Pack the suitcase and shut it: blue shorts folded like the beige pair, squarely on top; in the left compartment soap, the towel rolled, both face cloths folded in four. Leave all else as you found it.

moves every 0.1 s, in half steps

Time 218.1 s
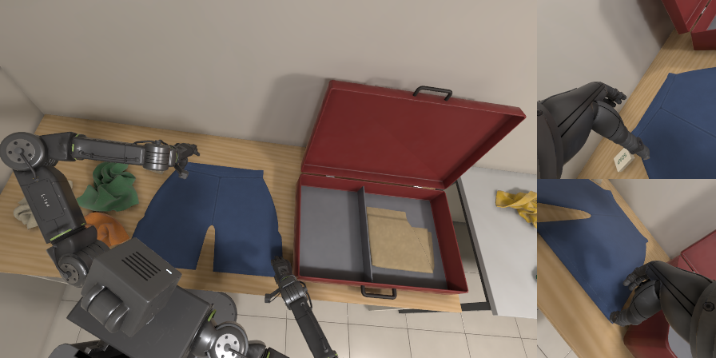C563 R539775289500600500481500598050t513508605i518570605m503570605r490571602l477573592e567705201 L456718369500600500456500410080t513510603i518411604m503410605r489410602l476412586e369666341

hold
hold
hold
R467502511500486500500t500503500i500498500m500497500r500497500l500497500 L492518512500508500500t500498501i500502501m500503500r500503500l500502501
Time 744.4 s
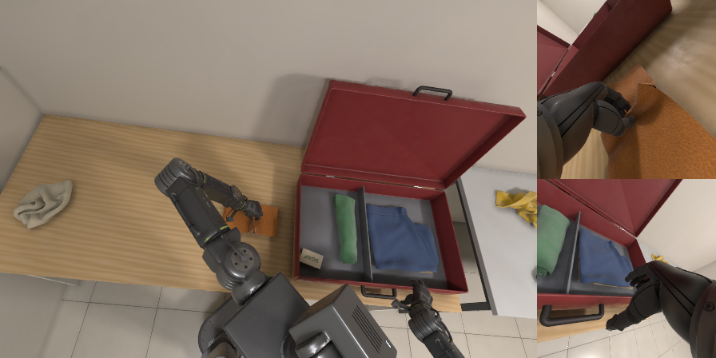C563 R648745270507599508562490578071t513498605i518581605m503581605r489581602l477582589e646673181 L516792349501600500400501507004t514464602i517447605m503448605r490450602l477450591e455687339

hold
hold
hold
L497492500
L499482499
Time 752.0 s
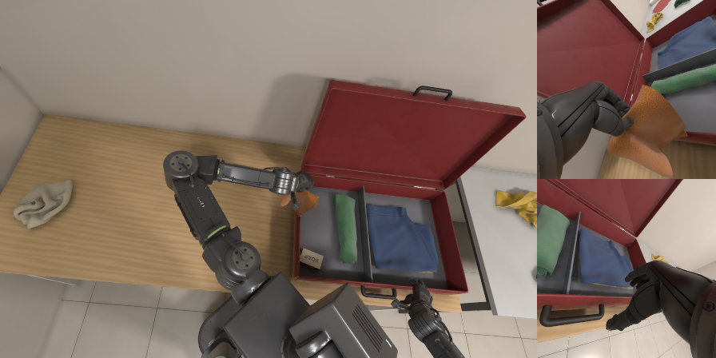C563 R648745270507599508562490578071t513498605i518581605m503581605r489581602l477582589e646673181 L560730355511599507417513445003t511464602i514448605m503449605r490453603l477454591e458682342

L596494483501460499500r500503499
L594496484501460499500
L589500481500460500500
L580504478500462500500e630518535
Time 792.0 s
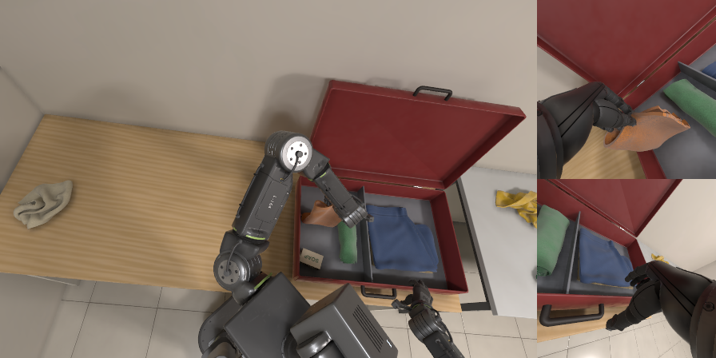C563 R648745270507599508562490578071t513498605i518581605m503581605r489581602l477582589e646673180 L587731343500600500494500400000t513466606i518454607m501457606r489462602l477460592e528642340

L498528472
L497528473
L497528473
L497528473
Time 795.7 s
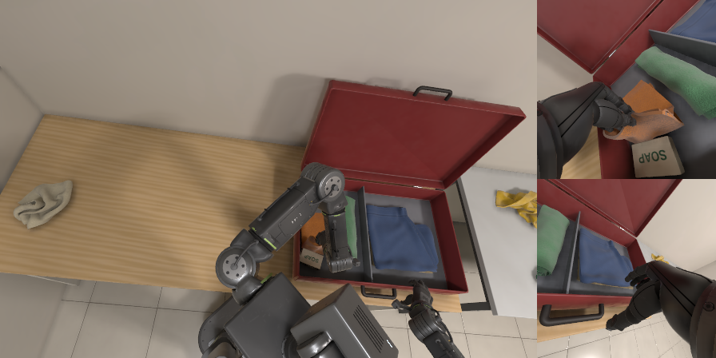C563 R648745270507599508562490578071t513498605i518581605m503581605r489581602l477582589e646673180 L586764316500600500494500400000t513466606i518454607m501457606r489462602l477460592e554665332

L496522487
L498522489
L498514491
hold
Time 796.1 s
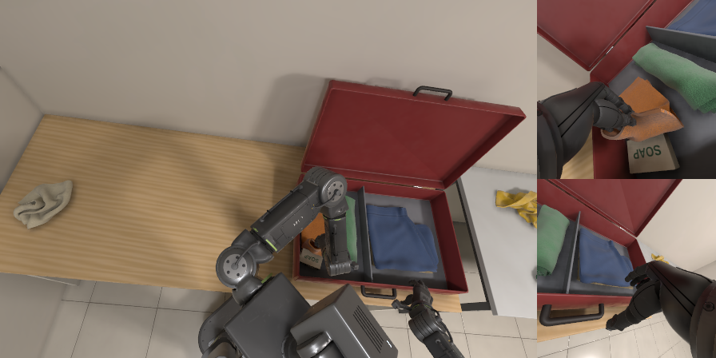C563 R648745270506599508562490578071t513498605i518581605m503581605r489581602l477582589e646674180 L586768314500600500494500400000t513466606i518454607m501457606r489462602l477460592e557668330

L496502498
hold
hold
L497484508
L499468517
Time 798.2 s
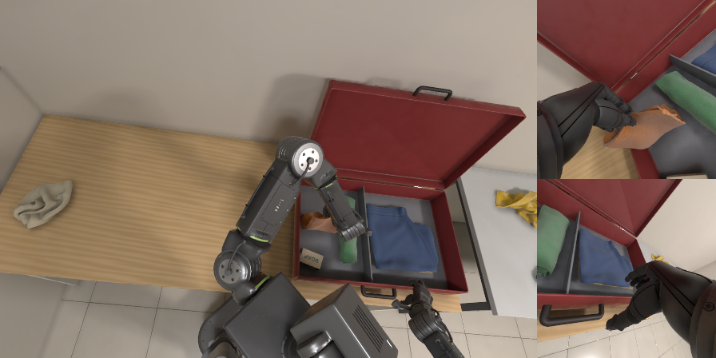C563 R648745270507599508562490578071t513498605i518581605m503581605r489581602l477582589e646673180 L587736335500600500493500400000t513466606i518454607m501457606r489462602l477460592e533644338

L500450547
L500452547
L498458548
L499464550
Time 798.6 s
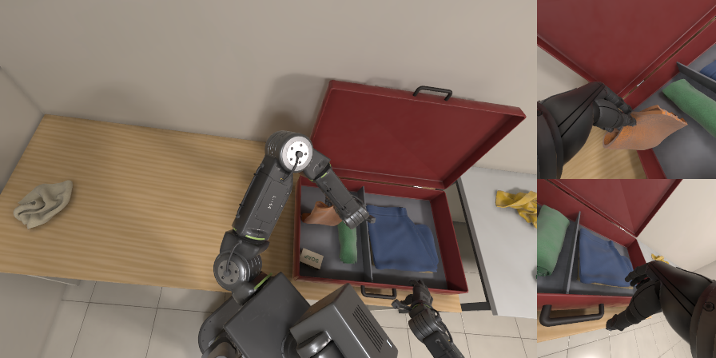C563 R648745270507599508562490578071t513498605i518581605m503581605r489581602l477582589e646673180 L587728343500600500494500400000t513466606i518454607m501457606r489462602l477460592e526641340

L501470551e477494505
L501474554e480496505
L499478552e483498505
L499478552
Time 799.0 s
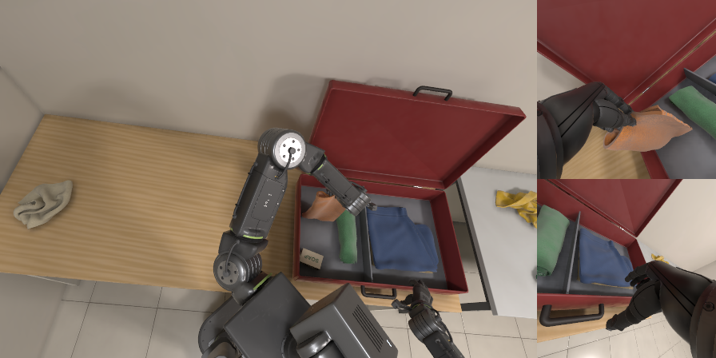C563 R648745270507599508562490578071t513498605i518581605m503581605r489581602l477582589e646673180 L588724352500600500494500400000t513466606i518454607m501457606r489462602l477460592e522640341

L499480552
L501482551
L500486547
L500490544
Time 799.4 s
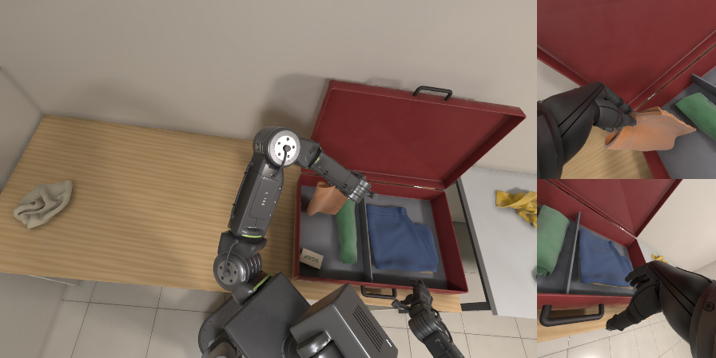C563 R648745270507599508562490578071t513498605i518581605m503581605r489581602l477582589e646673180 L588721360500600500494500400000t513466606i518454607m501457606r489462602l477460592e519641342

L500496541
L500498538
L500500538e492524515
L498502537e491528517
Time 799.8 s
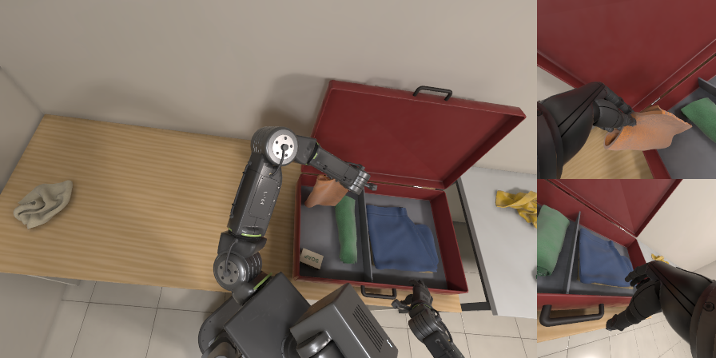C563 R648745270507599508562490578071t513498605i518581605m503581605r489581602l477582589e646673180 L589721367500600500494500400000t513466606i518454607m501457606r489462602l477460592e518643344

L498502537
L500502538
L500502538
L500500535e497522511
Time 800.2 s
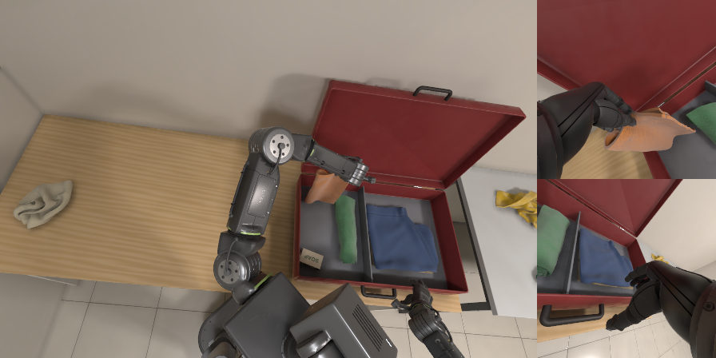C563 R648745270507599508562490578071t513498605i518581605m503581605r489581602l477582589e646673180 L589721373500600500494500400000t513466606i518454607m501457606r489462602l477460592e517646346

L498500524
L498500513
hold
hold
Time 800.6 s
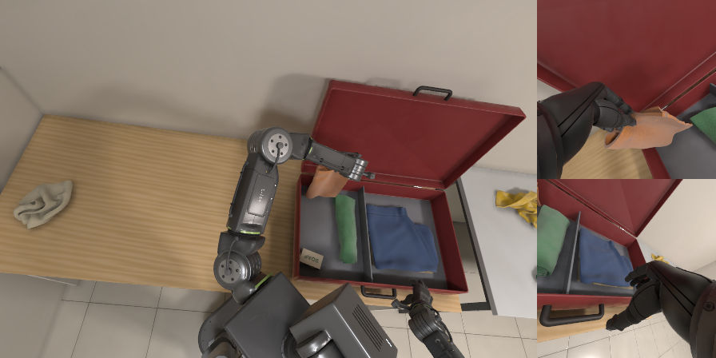C563 R648745270507599508562490578071t513498605i518581605m503581605r489581602l477582589e646673180 L589722376500600500494500400000t513466606i518454607m501457606r489462602l477460592e517649347

hold
hold
hold
hold
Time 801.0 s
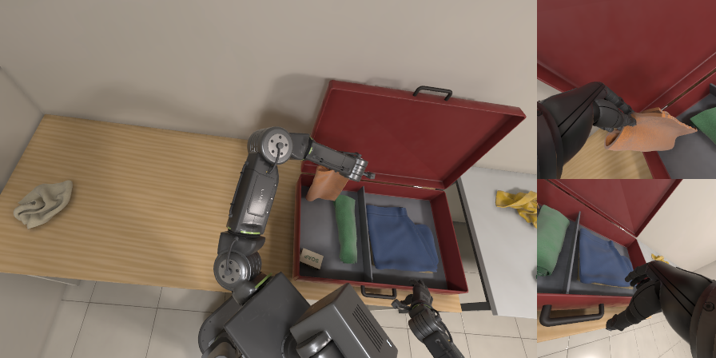C563 R648745270507599508562490578071t513498605i518581605m503581605r489581602l477582589e646673180 L589721376500600500494500400000t513466606i518454607m501457606r489462602l477460592e517649347

hold
hold
hold
hold
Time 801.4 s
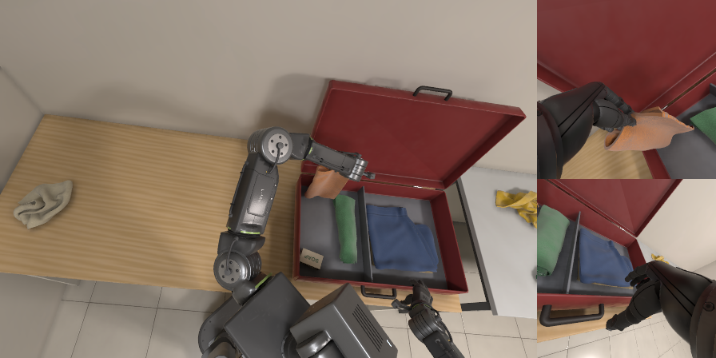C563 R648745270507599508562490578071t513498605i518581605m503581605r489581602l477582589e646673180 L589722376500600500494500400000t513466606i518454607m501457606r489462602l477460592e517649347

hold
hold
hold
L498506491
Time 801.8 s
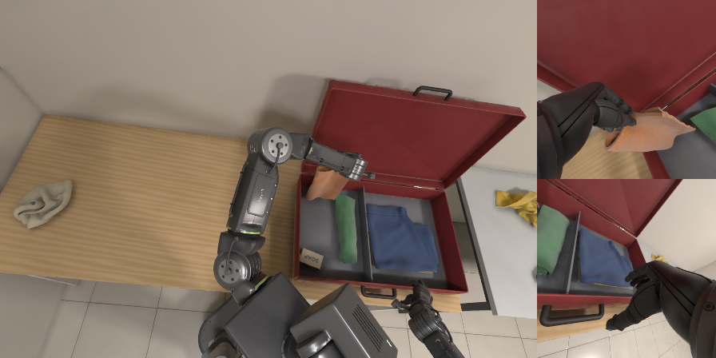C563 R648745270507599508562490578071t513498605i518581605m503581605r489581602l477582589e646673180 L589721376500600500494500400000t513466606i518454607m501457606r489462602l477460592e517649347

L496512484
L497518479
L497520479
L497522479
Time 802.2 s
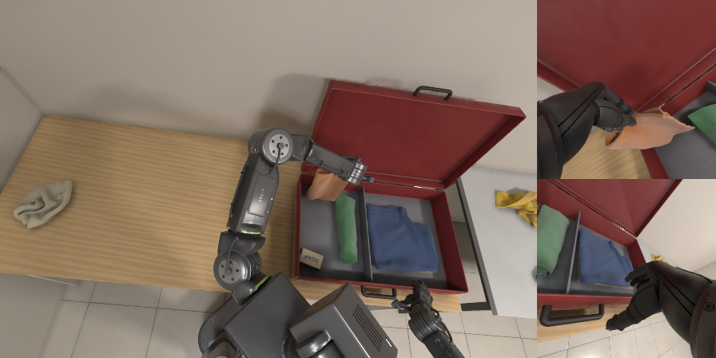C563 R648745270507599508562490578071t513498605i518581605m503581605r489581602l477582589e646673180 L589724374500600500494500400000t513466606i518454607m501457606r489462602l477460592e517649347

L497522479
L497522479
L497522476
L497524473
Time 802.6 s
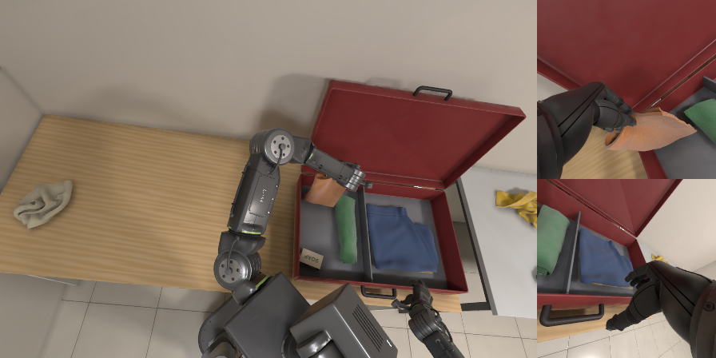C563 R648745270507599508562490578071t513498605i518581605m503581605r489581602l477582589e646673180 L589728370500600500494500400000t513466606i518454607m501457606r489462602l477460592e518650347

L497526470
L497528467
L497528467
L496528466e520508498
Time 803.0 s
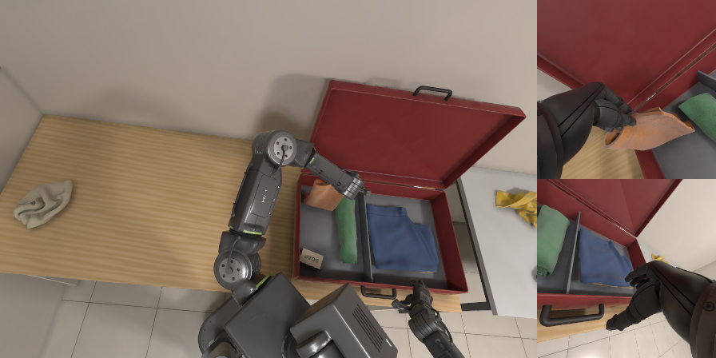C563 R648745270507599508562490578071t513498605i518581605m503581605r489581602l477582589e646673180 L589732366500600500494500400000t513466606i518454607m501457606r489462602l477460592e520652347

L496528466e517506498
L496528466e517506498
L496528466e520510498
L497528465e520510498
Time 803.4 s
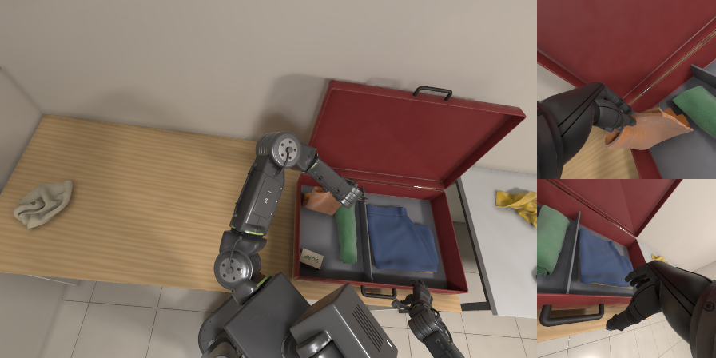C563 R648745270507599508562490578071t513498605i518581605m503581605r489581602l477582589e646673180 L588737360500600500494500400000t513466606i518454607m501457606r489462602l477460592e523653347

L497528465e520512498
L497528465e520512498
L496530466e524514497
L496530466
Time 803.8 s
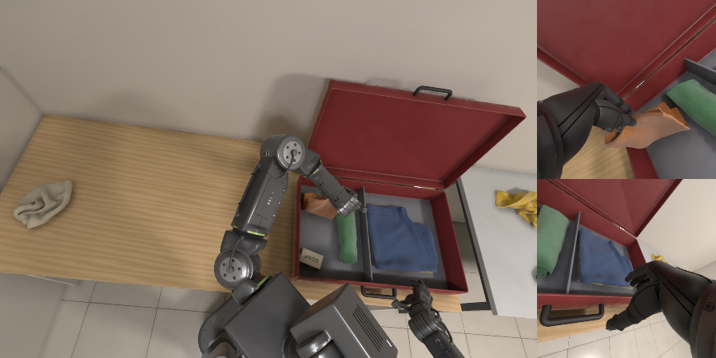C563 R648745270507599508562490578071t513498605i518581605m503581605r489581602l477582589e646673180 L588742355500600500494500400000t513466606i518454607m501457606r489462602l477460592e526654346

L496530466
L497530465
L496530463
L496532463
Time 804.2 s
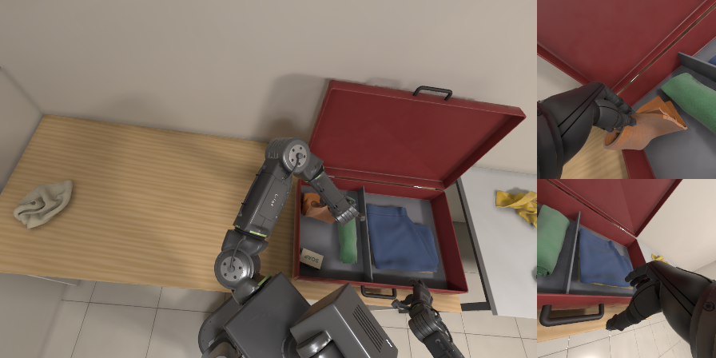C563 R648745270507599508562490578071t513498605i518581605m503581605r489581602l477582589e646673180 L588747349500600500494500400000t513466606i518454607m501457606r489462602l477460592e530657346

L496532463
L497532465
L497532465
L497532465
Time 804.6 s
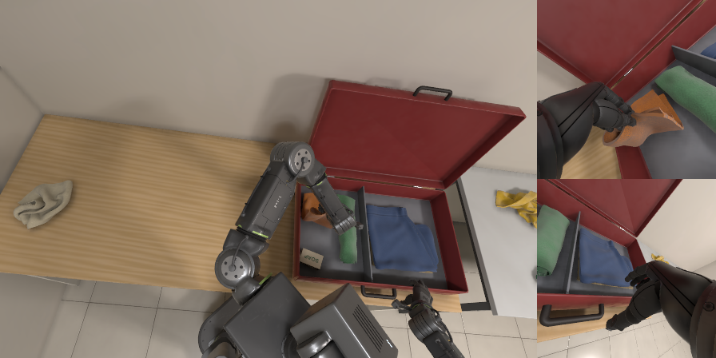C563 R648745270507599508562490578071t513498605i518581605m503581605r489581602l477582589e646673180 L588753343500600500494500400000t513466606i518454607m501457606r489462602l477460592e534660345

L496532463
L494532464e529520490
L494532464
L496532466
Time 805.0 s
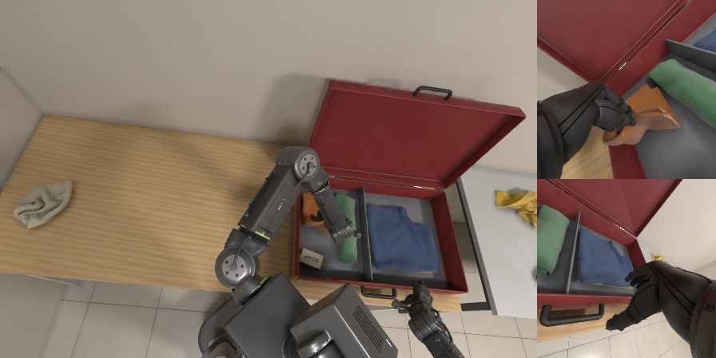C563 R648745270507599508562490578071t513498605i518581605m503581605r489581602l477582589e646673180 L587758338500600500494500400000t513466606i518454607m501457606r489462602l477460592e538664344

L497530465
L496530463
L496528463501500499500
L496528463
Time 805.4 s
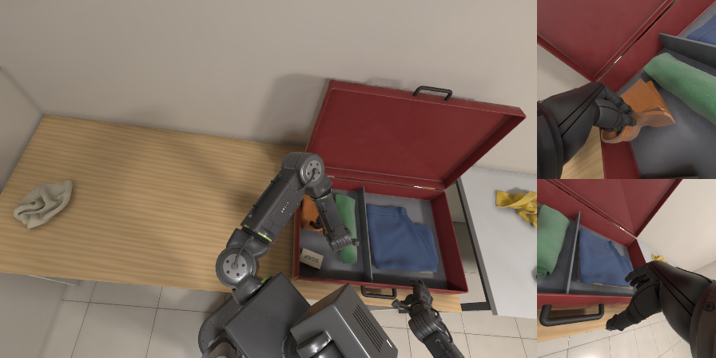C563 R648745270507599508562490578071t513498605i518581605m503581605r489581602l477582589e646673180 L587763332500600500494500400000t513466606i518454607m501457606r489462602l477460592e542668342

L496528463503500500500
L496528463503500500500
L496528463
L496526463503500500500
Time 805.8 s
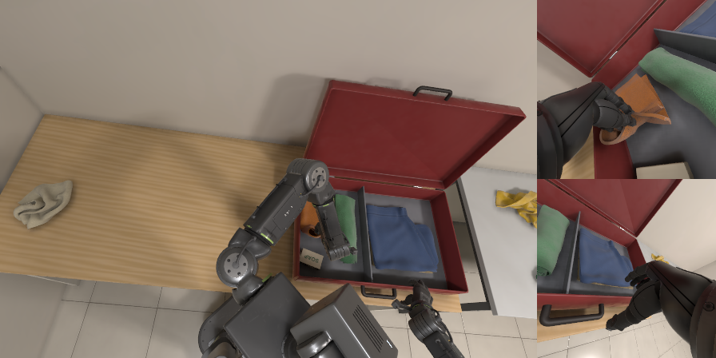C563 R648745270507599508562490578071t513498605i518581605m503581605r489581602l477582589e646673180 L587768326500600502494502400000t513466606i518454607m501457606r489462602l477460592e547673340

L496526463e532524476
Re500498503 L496526463504500499500e536522475
L494528464e534518474
L494526464e534516472
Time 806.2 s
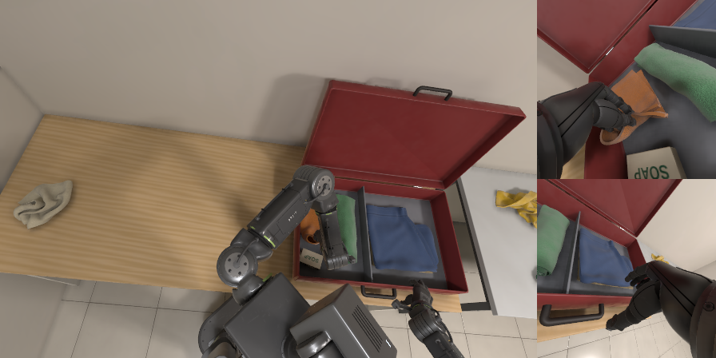C563 R648745270507599508562490578071t513498605i518581605m503581605r489581602l477582589e646673180 L586772320500600504494504400000t513466606i518454607m501457606r489462602l477460592e552676336

L494526464503500500500e537518466
L496522466e535516465
L496516469503500500500e531510469
L496514469503500500500e531508466
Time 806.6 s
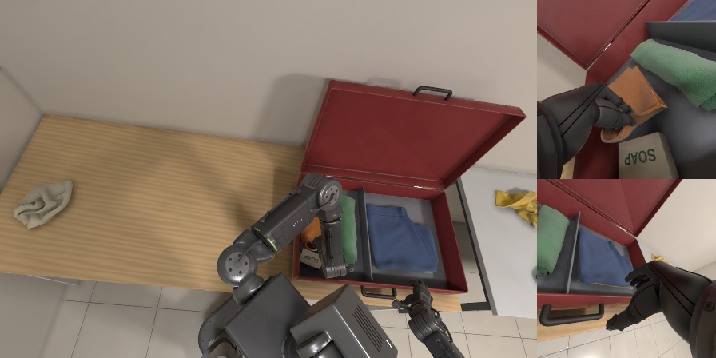C563 R648745270506599508562490578071t513498605i518581605m503581605r489581602l477582589e646673180 L586776315500600505494505400000t513466606i518454607m501457606r489462602l477460592e557679331

L496512469e528506469
L496510469504500499500e530508464
L496510472e527504467
L496510472e527506464
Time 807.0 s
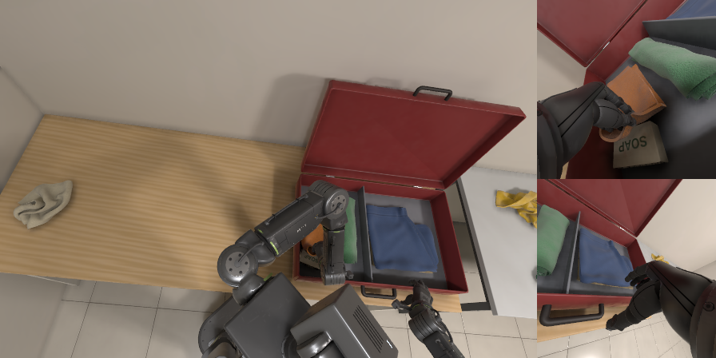C563 R648745270507599508562490578071t513498605i518581605m503581605r489581602l477582589e646673180 L586778310500600507494507400000t513466606i518454607m501457606r489462602l477460592e562679325

L497510473503500500500e524506467
L497506479e517504477
hold
hold
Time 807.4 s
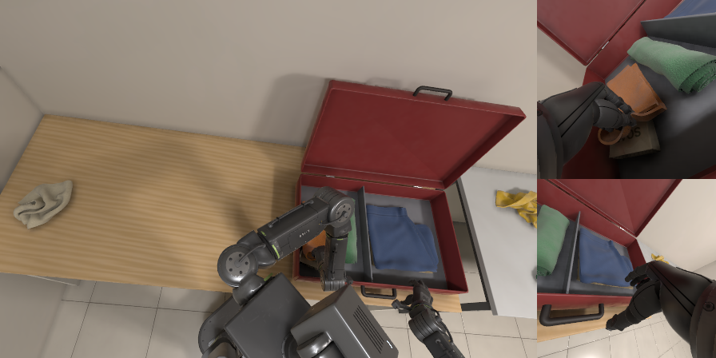C563 R648745270507599508562490578071t513498605i518581605m503581605r489581602l477582589e646673180 L585779306500600509494509401000t513466606i518454607m501457606r489462602l477460592e565680321

hold
hold
L498482510497500500500
L499462523e478472529
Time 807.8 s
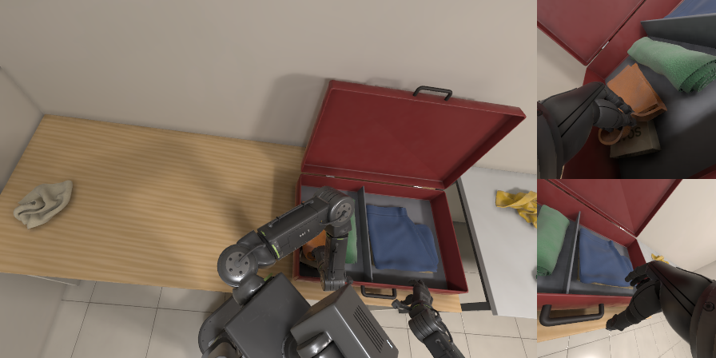C563 R648745270507599508562490578071t513498605i518581605m503581605r489581602l477582589e646673180 L585778307500600508494508401000t513466606i518454607m501457606r489462602l477460592e565680321

L500448533494500500500e467452541
L498442537494500500500
L500440538493500498500
L498440537494500500500
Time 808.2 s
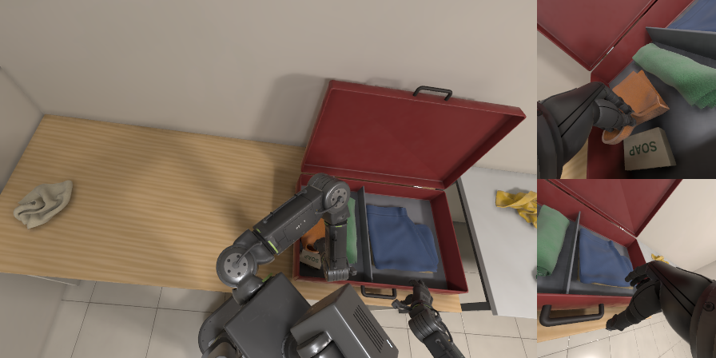C563 R648745270507599508562490578071t513498605i518581605m503581605r489581602l477582589e646673180 L586769313500600505494505400000t513466606i518454607m501457606r489462602l477460592e560672328

L500440535494500500500
L500440535494500500500
L500442538494500500500
L500442538494500500500e455446522
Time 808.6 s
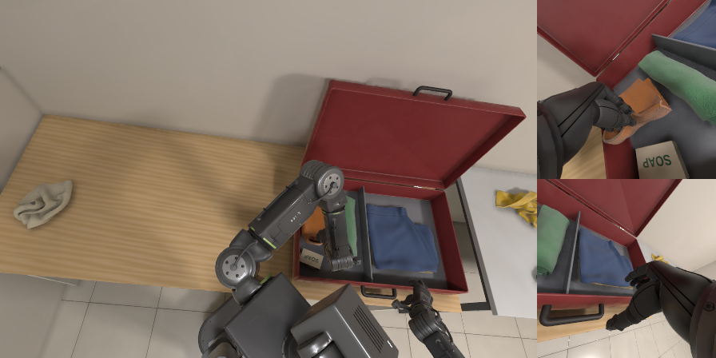C563 R648745270506599508562490578071t513498605i518581605m503581605r489581602l477582589e646673180 L586760318500600502493502400000t513466606i518454607m501457606r489462602l477460592e553663333

L498442540
L500442541
L498444542
L498444545
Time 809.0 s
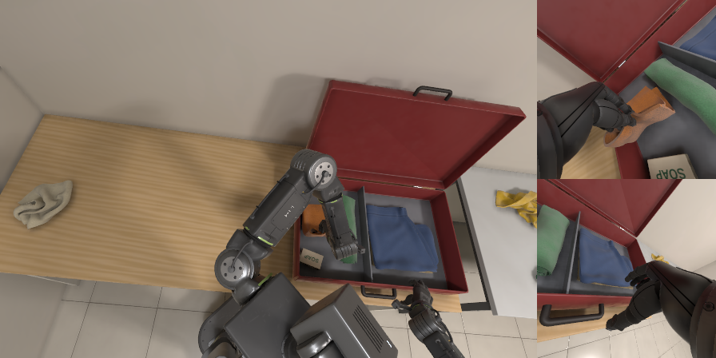C563 R648745270506599508562490578071t513498605i518581605m503581605r489581602l477582589e646673180 L587751325500600500493500400000t513466606i518454607m501457606r489462602l477460592e545655336

L500444547
L500446547
L500446547e457464510
L498446545e457464507
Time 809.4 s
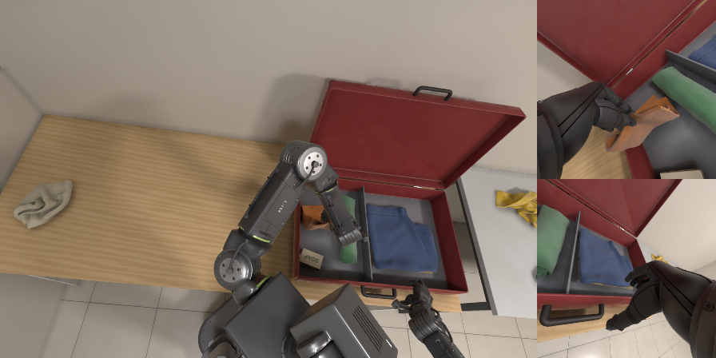C563 R648745270507599508562490578071t513498605i518581605m503581605r489581602l477582589e646673180 L587742333500600500493500400000t513466606i518454607m501457606r489462602l477460592e538649338

L498444545
L498444545
L498448545
L500452547
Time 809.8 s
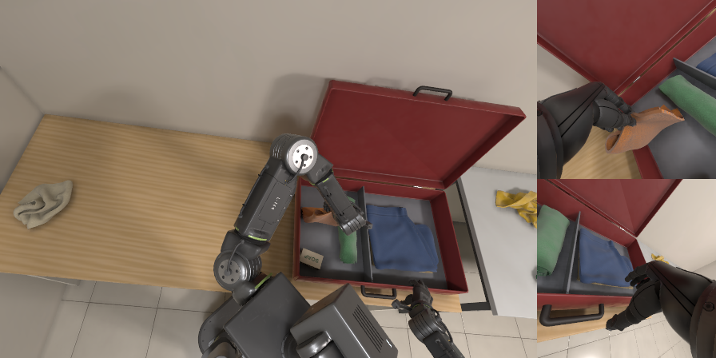C563 R648745270507599508562490578071t513498605i518581605m503581605r489581602l477582589e646673180 L587733340500600500494500400000t513466606i518454607m501457606r489462602l477460592e531644340

L500456547
L498462548
L498468548
L498474548
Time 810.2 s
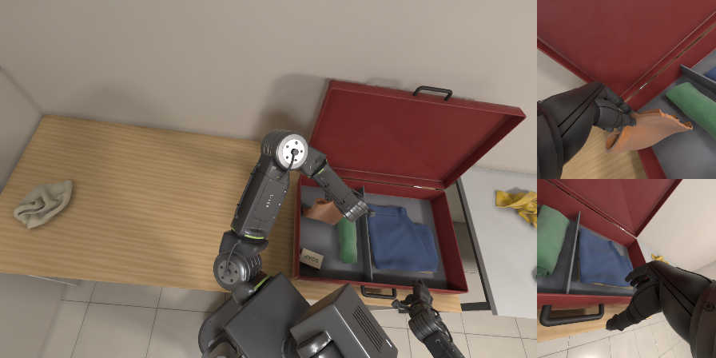C563 R648745270507599508562490578071t513498605i518581605m503581605r489581602l477582589e646673180 L587727348500600500494500400000t513466606i518454607m501457606r489462602l477460592e525642341

L498476548e481496503
L499476550e486496502
L499476550
L499476550
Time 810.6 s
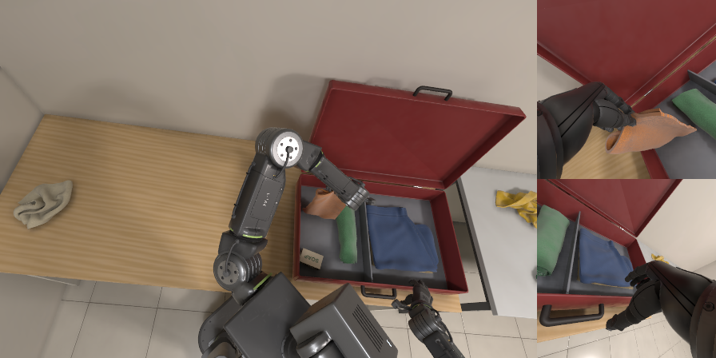C563 R648745270507599508562490578071t513498605i518581605m503581605r489581602l477582589e646673180 L588724356500600500494500400000t513466606i518454607m501457606r489462602l477460592e521641342

L498478548
L498480548
L498484545
L500490544e490516512
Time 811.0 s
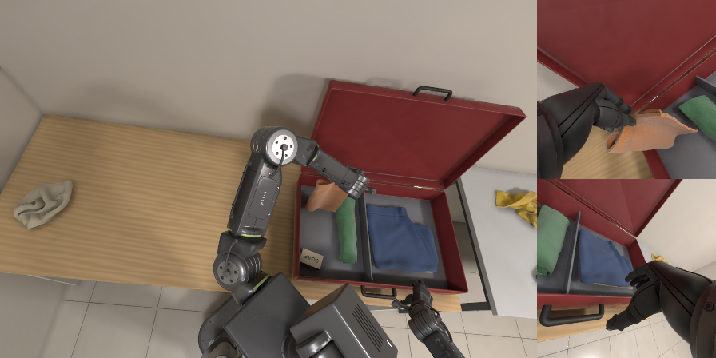C563 R648745270507599508562490578071t513498605i518581605m503581605r489581602l477582589e646673180 L588721364500600500494500400000t513466606i518454607m501457606r489462602l477460592e518642343

L498494542e489526518
L498498542e491528517
L498500542
L498500542
